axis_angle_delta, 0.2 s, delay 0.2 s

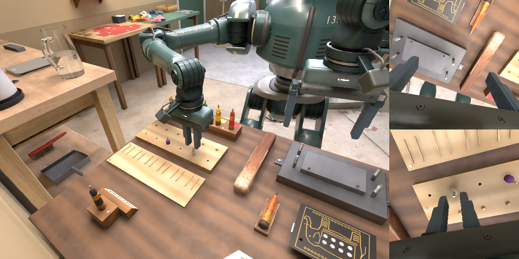R 462 -244 59, 0 1 -100, -22 -98 -1, 20. L 479 42 200, 0 0 -100, 0 -100 0, 110. Base. Camera 870 -54 455, -72 -32 -61, -37 93 -5

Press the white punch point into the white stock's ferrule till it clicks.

right position: 0.0 0.0 -2.2; rotation: -0.70 0.72 0.01 0.4
left position: 0.0 0.0 0.0
